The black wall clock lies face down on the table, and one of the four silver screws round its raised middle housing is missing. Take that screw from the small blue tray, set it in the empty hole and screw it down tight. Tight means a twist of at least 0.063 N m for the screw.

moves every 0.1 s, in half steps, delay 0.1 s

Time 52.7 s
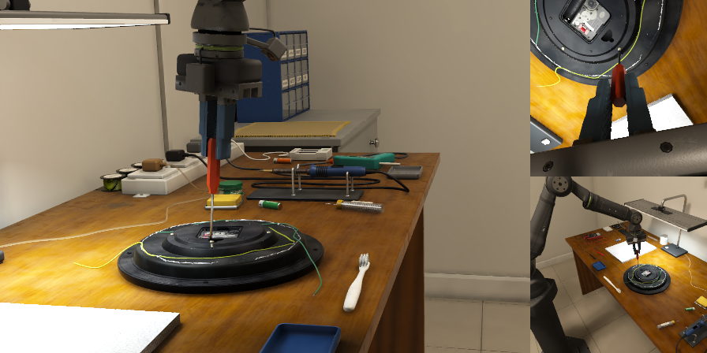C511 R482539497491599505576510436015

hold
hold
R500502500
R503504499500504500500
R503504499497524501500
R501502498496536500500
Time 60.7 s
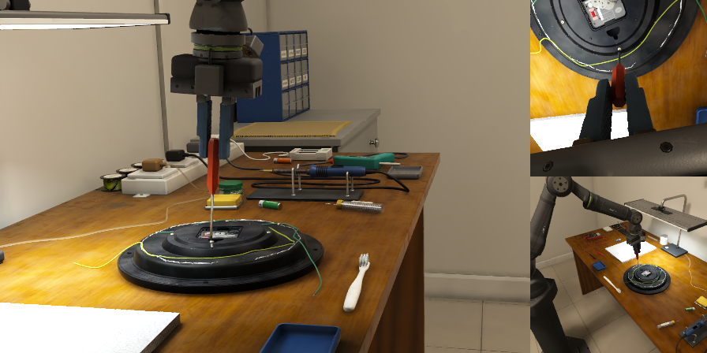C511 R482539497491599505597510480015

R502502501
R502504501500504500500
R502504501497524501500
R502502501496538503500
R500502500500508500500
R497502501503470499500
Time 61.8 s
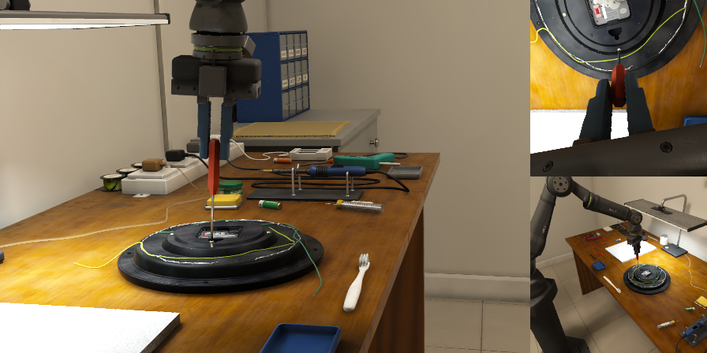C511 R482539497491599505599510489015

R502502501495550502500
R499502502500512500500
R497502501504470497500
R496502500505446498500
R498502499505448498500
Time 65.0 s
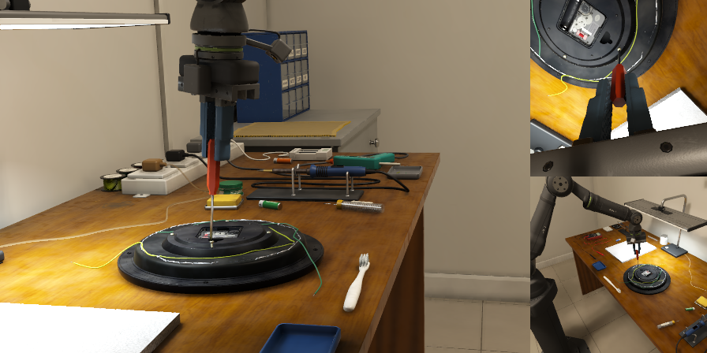C511 R482539497491599505566509426015

R500502500503468499500
R500502500505446498500
R499502502504450497500
R501502503501488498500
R501502503497530501500
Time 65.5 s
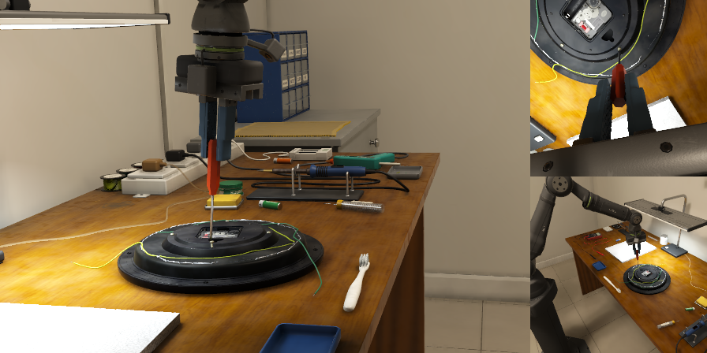C511 R482539497490599504583510446015

R500502500497554501500
R499502497496550500500
R499502497500512500500
R501502498503470499500
R500502500504446497500
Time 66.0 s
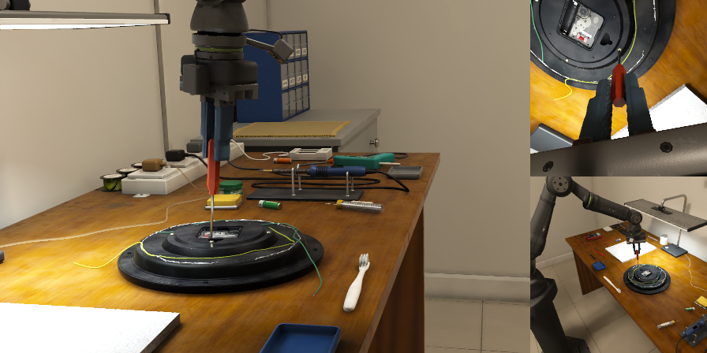C511 R482539497491599505567510426015

R502502501504450497500
R502502501500488500500
R502502501497530501500
R499502502495552502500
R497502501495550502500
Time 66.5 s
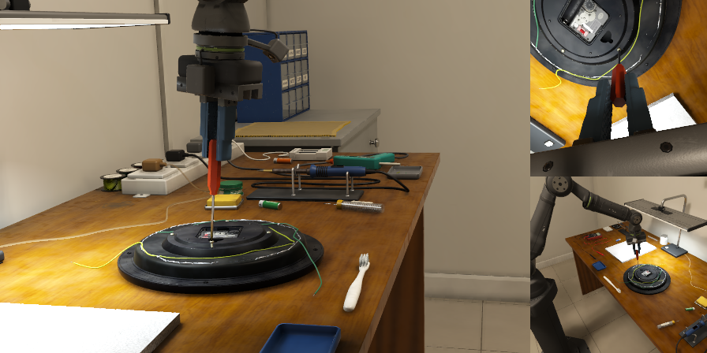C511 R482539497491599505574510434015

R498502499500514500500
R496502498504474500500
R498504499503470499500
R500504500500486500500
hold
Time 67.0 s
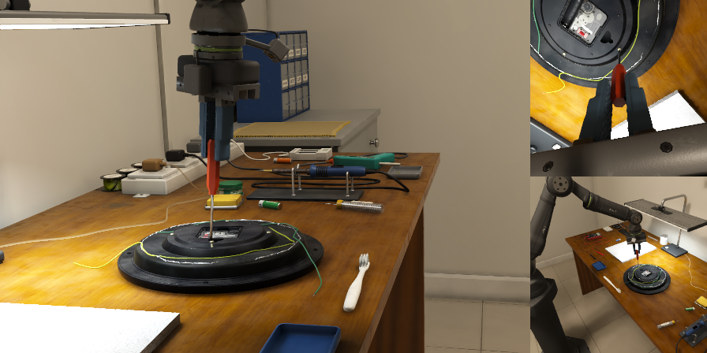C511 R482539497491600505573510433015

hold
hold
R500498500
R500494500500492500500
R500494500504460497500
R500498500506426496500
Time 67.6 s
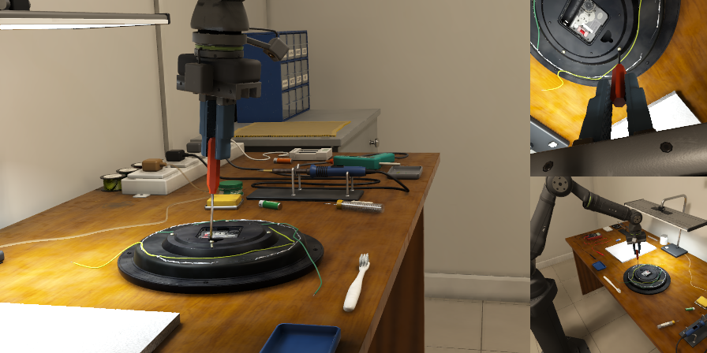C511 R482539497491599505577510437015

R497500501509408495500
R497500501511404496500
R496500500509402495500
R498502499508410497500
R498502499505440498500
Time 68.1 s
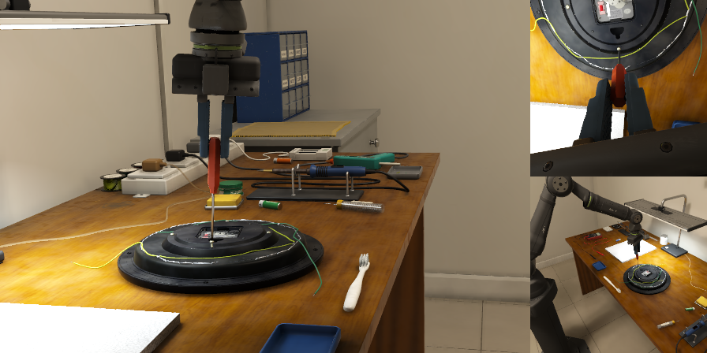C511 R482539497491600505599508513015

R500500500
hold
hold
R498502499
R498504499500504500500
R501504498497522501500
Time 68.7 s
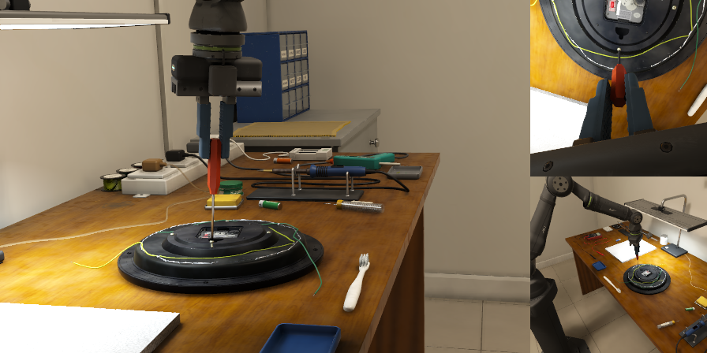C511 R481539497491599505595507531015

R503502499496536503500
R500502500497510501500
R500502500501470498500
R497502501504446495500
R498502499505450498500
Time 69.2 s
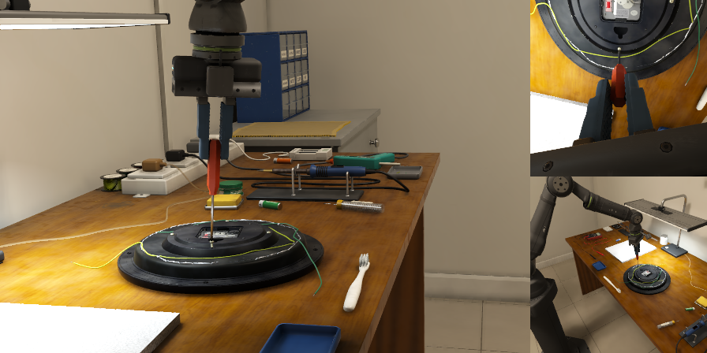C511 R481539497491599504596508526015

R498502499503488499500
R500502500499530502500
R500502500495552502500
R503502499494550504500
R502502501499512502500
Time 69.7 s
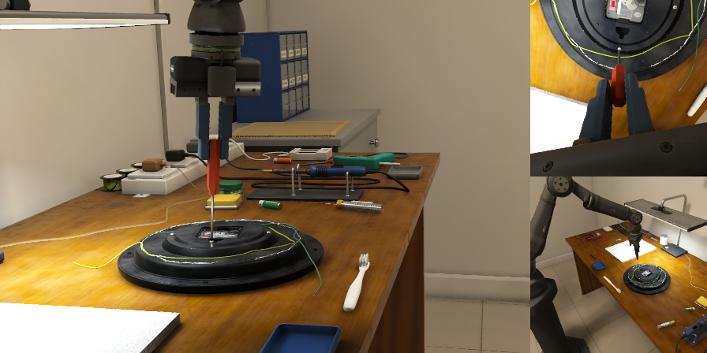C511 R481539496491599505596507526015

R502502501503472499500
R499502502506448496500
R499502502506450496500
R497502501501488498500
R499502502497530501500
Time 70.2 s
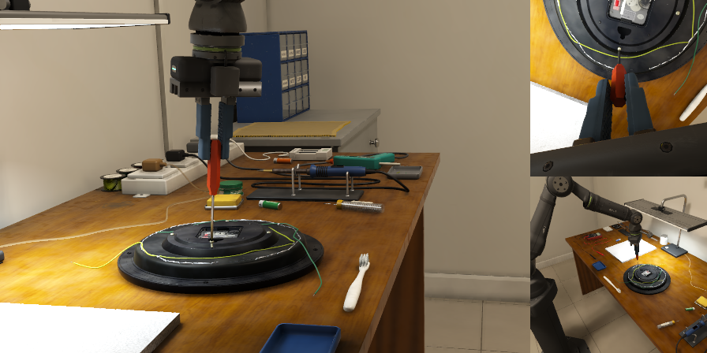C511 R481539496491599505590506543015

R500502500496552503500
R501502498496550503500
R501502498500514500500
R501502498503474499500
R500502500503470499500
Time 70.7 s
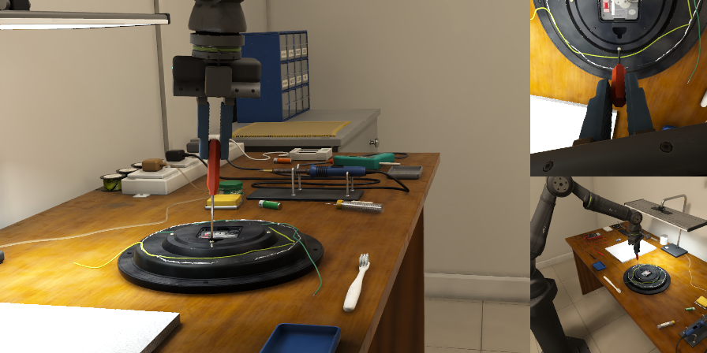C511 R481539496491599505598508518015

R499504502
hold
hold
R500504500
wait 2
R500498500
R500494500500506500500
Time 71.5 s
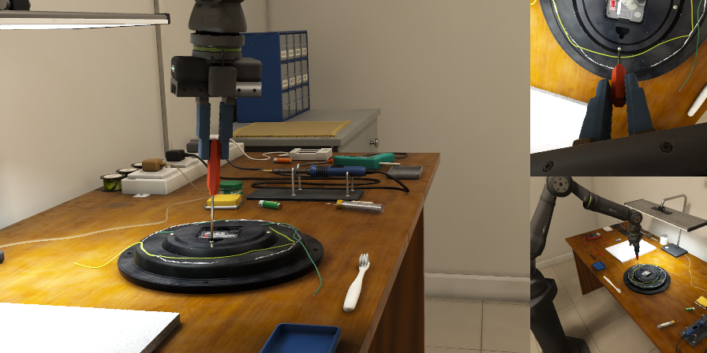C511 R481539496491599505595507531015

R501494503497530501500
R501498503495556502500
R501502503494568504500
R502502501494568504500
R502502501495542502500
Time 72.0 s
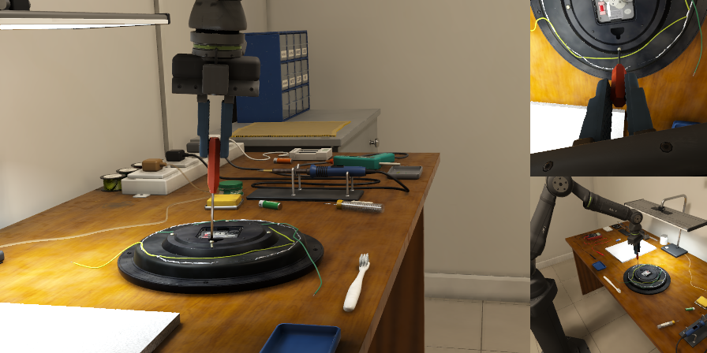C511 R482539497491599505600509498015

R501500498497516501500
hold
hold
R500502500
R500504500500504500500
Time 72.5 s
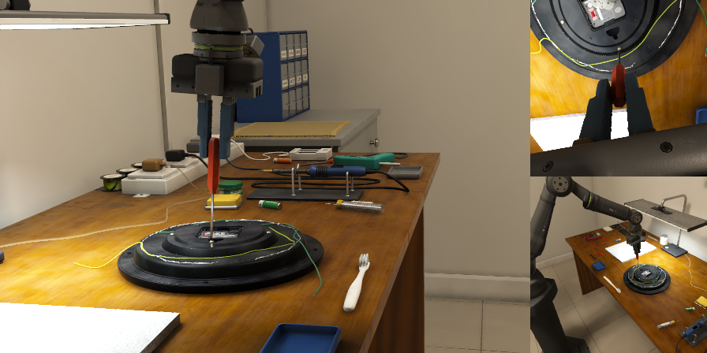C511 R482539497491599504597510479015

R500504500497522501500
R500502500497536501500
R500502500500510500500
R498502499503470499500
R498502499505446498500
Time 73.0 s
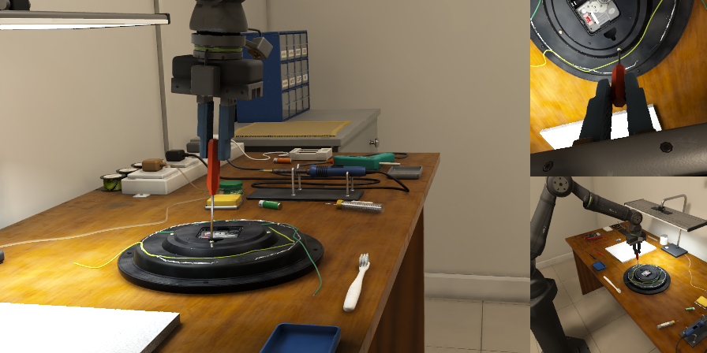C511 R482539497491599505594510466015

R498502499505448498500
R501502498500486500500
R503502499497530501500
R502502501495554502500
R502502501495550502500
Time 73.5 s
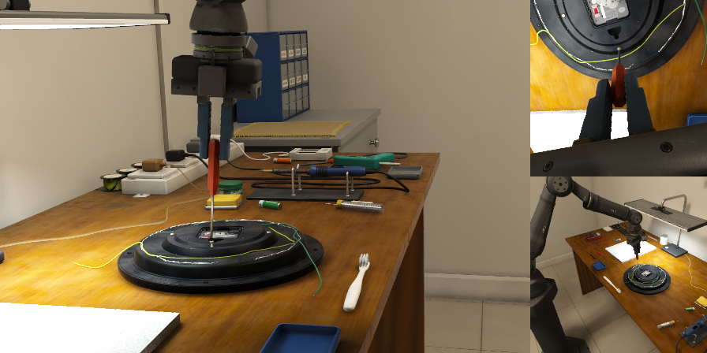C511 R482539496491599505598510484015

R499502502497512501500
R497502501503470499500
R496502500506446496500
R496502498505450498500
R501502498502486501500
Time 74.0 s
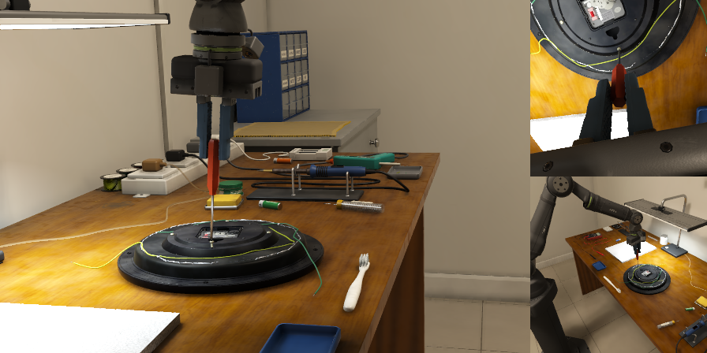C511 R482539497491600504598509484015

R503502499496530503500
R504502500495552502500
R502502501495548502500
R501502503500512500500
R498502504503474499500
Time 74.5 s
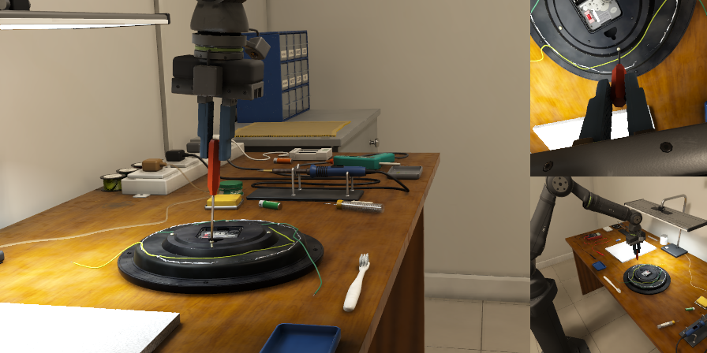C511 R482539496491599505594510466015

R497502501503470499500
R498504499
R499504497503496499500
hold
R500504500
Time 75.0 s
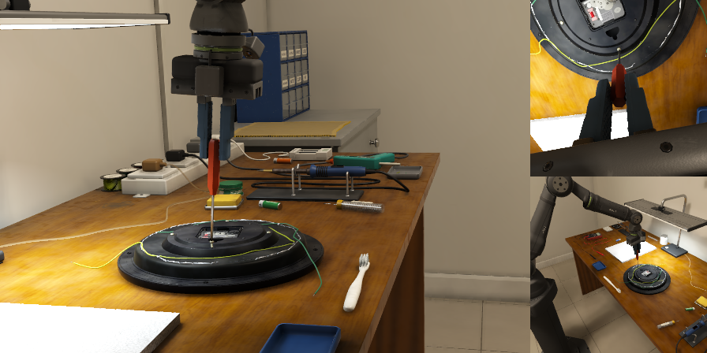C511 R482539497491599505597510479015

hold
hold
R500498500
R500494500500504500500
R500494500497528501500
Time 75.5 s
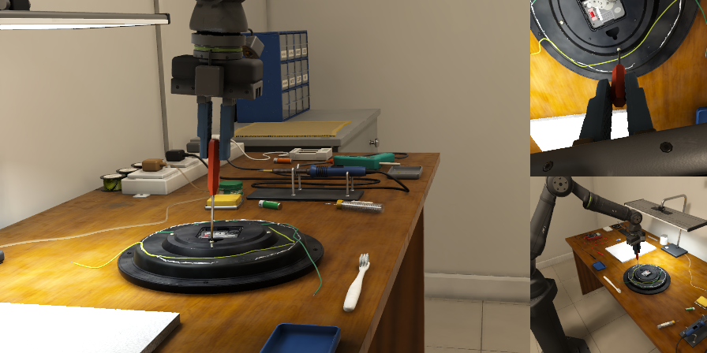C511 R482539497491599505597510479015

R500498500494554504500
R502502501494570504500
R502502501494568504500
R500502500495542502500
R500500500497518501500
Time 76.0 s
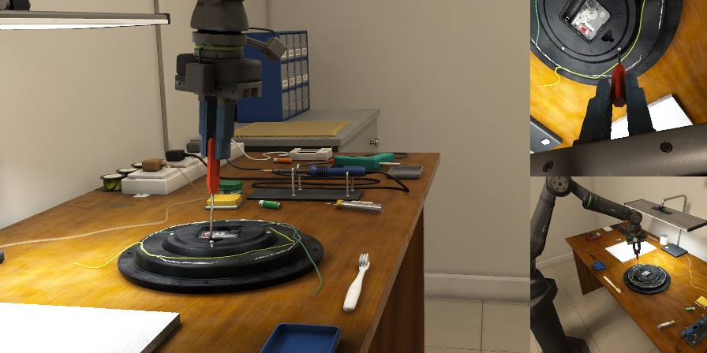C511 R482539497491599505576510436015

hold
hold
R500504500
R501506498500504500500
R499504497497522501500
